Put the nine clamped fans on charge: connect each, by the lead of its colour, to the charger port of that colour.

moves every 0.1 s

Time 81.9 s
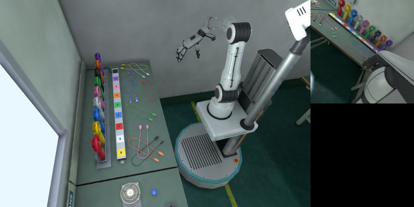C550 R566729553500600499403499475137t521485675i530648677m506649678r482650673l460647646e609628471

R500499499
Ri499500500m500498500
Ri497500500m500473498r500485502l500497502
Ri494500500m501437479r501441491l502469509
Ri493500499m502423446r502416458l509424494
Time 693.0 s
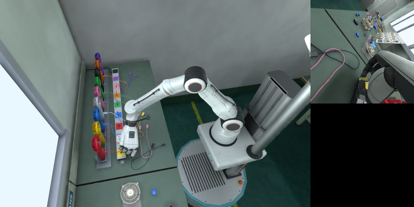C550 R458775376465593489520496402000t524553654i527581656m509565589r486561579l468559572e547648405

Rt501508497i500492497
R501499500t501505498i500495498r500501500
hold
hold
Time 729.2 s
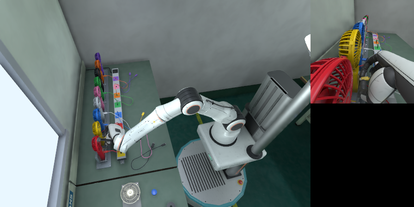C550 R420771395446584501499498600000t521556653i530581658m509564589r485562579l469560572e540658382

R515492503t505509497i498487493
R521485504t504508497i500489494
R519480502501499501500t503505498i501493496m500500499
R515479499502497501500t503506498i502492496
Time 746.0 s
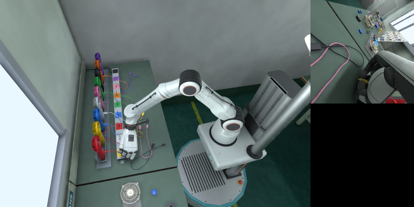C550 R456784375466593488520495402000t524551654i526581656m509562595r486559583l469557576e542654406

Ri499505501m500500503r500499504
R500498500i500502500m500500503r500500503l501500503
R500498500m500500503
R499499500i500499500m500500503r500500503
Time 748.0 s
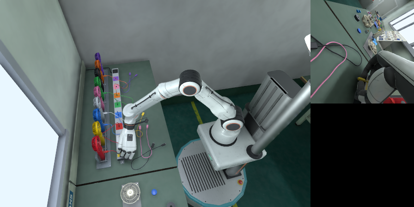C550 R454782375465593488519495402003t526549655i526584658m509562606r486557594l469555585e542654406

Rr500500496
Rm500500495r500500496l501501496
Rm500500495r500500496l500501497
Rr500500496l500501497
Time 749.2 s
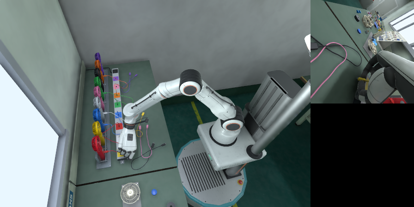C550 R455782375465593489519495402001t525551654i526582656m509563590r485559581l469559573e543653406

R506500502t499502500i500497499r500502499l501500500
R503502501t500501500i500498499m500499502r500501501l501499501
R500502499m500499504r500499503l501498503
R497502498m500499505r500499504l501499503
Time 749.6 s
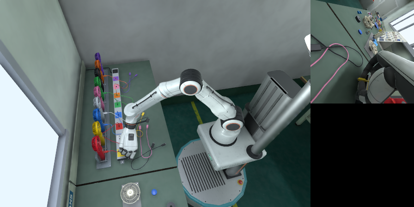C550 R456782376465593488520495402002t524550654i526582656m509563592r486560582l469558574e543653406

R497501497l501499503
R497501497
R498501499m500499502r500499502
R498501501
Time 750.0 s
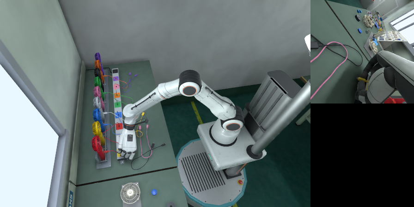C550 R455783375466593489519495402001t525550654i526582656m509563595r486559585l470557577e542654406

R498502502t499503499i500497499m500500501
R497502502m500501499r500501499
Rt499503499i500496499m500501497r500501498l500501498
R498501502t499504499i501496499m500501496r500501497
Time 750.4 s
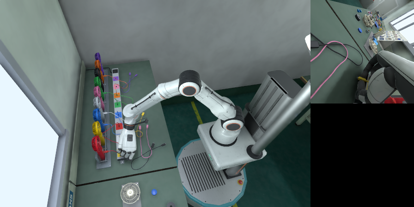C550 R454783375465593489519495402000t526551654i526582656m509563595r486559585l470557577e542654406

Ri501495499m500501496r500501496l500501497
Rm500501497l500501497
Rt499503499i501496499m500500498r499501497
R498501500t499502499i500496499r499501499
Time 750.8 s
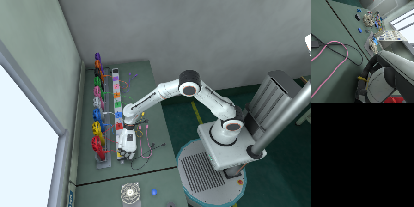C550 R454783375465593489519495402001t526551654i526583656m510564590r486560580l469559573e542654406

R498501499i500497499m500499501r500500501l501500501
R498501498t498501499m500499503r500499502l501499502
R498501497t498501500m500499504r500499503l501499503
Rm500500504r500499503l501499503
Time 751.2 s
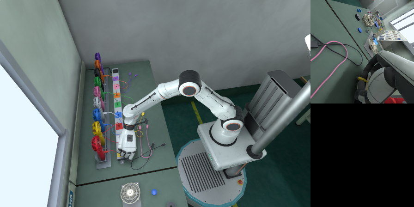C550 R454783375465593489519495402002t526549654i526582656m510562594r486559583l469558575e542654405

R497502498m500500504r500499503l501499503
Ri500499500r500499503
Rm499500503l501499502
Rr500500502
hold
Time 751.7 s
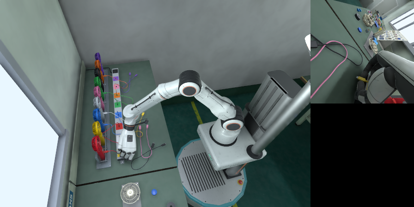C550 R454784374465593489519496402002t527549655i526581656m509562598r486558587l470556579e542654405

Rm500500501l500500501
hold
Rt498503499i500499500m500500502r500500501
Rt499508497i501494498m500500501
R498500499t499514494i502489494m500500498r500500498l501501498
R499500499t500519492i503485492m500500496r500501496l501501497
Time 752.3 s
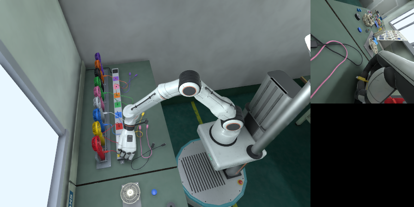C550 R454784374465593489519495402000t527550654i526579655m509562597r486559587l470557578e541654405

R500499500i503485492m500500496l501501497
R500497500i503486493m500500496r500501496l500501497
R500495499t500517492m500500496r499501496l500501497
Ri502485492m500501496l500501497
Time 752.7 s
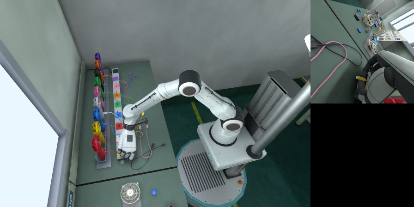C550 R454783374465593488519495402000t527552654i528579655m509562592r486560582l469558574e542654405

Rt500517491m500501497r499501497l500501498
hold
Rm500501498r500501498
hold
Rt500516492i503486493
R500497500
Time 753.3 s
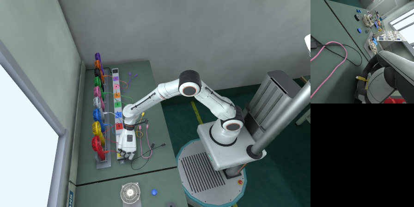C550 R454783374466593488519495402000t527552654i526579655m509564589r486561579l469559573e542654405

R502495501t500515493i503487494
R504492501
R506486501t500515493
R508481502t501514494
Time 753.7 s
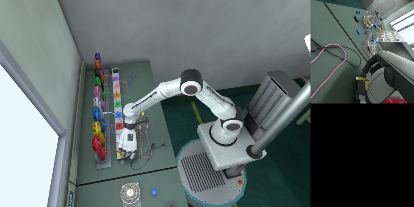C550 R456780374465593488519495402000t524552654i528579656m509564589r486561579l469559573e544652405

R508475504499502501500t501509496i499491496r500501499l500500499
R508472506498504502500t502506498i499494498
R506475506495508502500t502507497i500494497
R505481505491512501500t502509496i502492496l501500500
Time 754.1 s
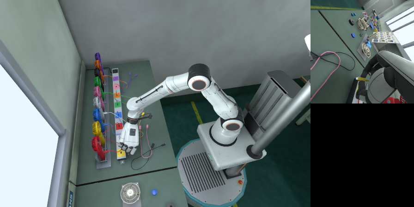C550 R458770376463592488515493401000t524551655i526580657m509564589r486561579l468559572e552644406

R504487505489515500500t501511495i501490495
R503489504489515500500t501512494i501489494
R502490503489515500500t502514493i502488493
R502491503489515500500t503515493i503487493
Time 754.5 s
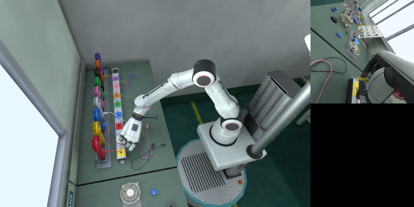C550 R459764378459590482493477403000t523552654i526580656m509564589r486561579l469559572e557641408

R502491503490515501500
R502491503490515501500
R502491503490515501500t502514493
R502491503490516501500
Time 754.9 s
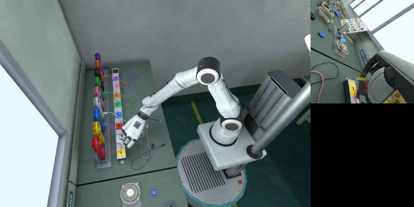C550 R459759379454586478468461414000t523552654i527580656m509564589r486561579l469559572e562638409

R502491503491516501500
R502490504491516501500
R501490504492516501500
R501489503492516501500
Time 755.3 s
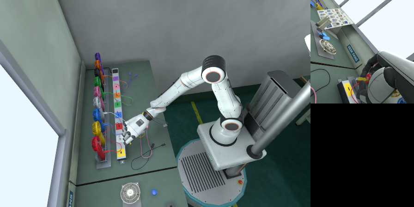C550 R459755381448583479448450431000t523552654i527580656m509564589r486561579l469559572e567635407

R500489503492516501500
R499490504493517502500
R499490504493517502500
R498489504493517502500
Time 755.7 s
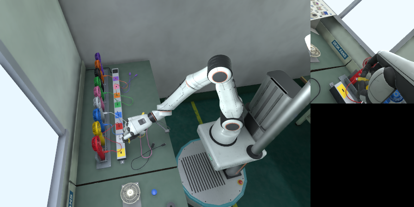C550 R458751383442579483434442453000t523552654i527580656m509564589r486561579l469559572e572633404

R496489505493517502500
R495490505494517501500
R493491506494517501500
R492492506493518501500
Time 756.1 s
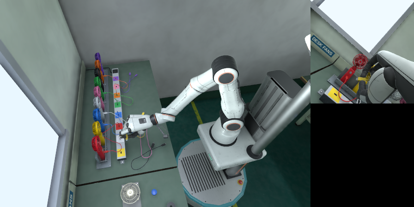C550 R456747386437577491426437477000t523552654i527580656m509564589r486561579l469559572e575631400

R491493506493518501500
R490494506494517501500
R489496506494517501500
R489498506493517500500
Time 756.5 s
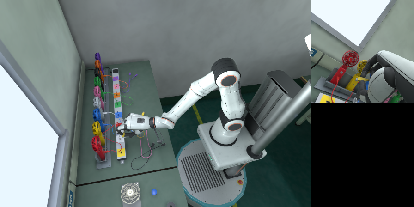C550 R451745389435576499424435505000t523552654i527580656m509564589r486561579l469559572e575631396

R489499506492517500500
R489499505492517500500
R489500505492517499500
R489501505492517499500
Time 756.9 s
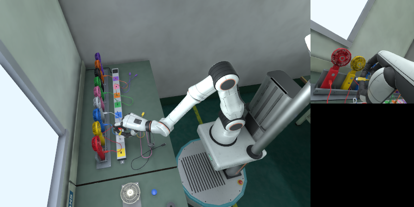C550 R447745392437577505427438529000t523552654i527580656m509564589r486561579l469559572e572632392

R490502505492516499500
R490503504491516499500
R490503503490516499500
R491503504490515499500
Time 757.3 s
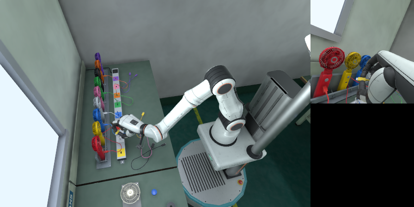C550 R442747394441580509437447557000t523552654i527580656m509564589r486561579l469559572e568635389

R492504504490515499500
R492504504489515499500
R492505503489515499500
R493505503489514499500
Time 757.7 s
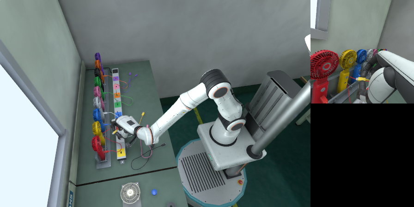C550 R439749395444582508452460578000t523552654i527580656m509564589r486561579l469559572e563637386

R494506503488514498500
R495506503488514498500
R495507503488513499500
R495508503487513499500
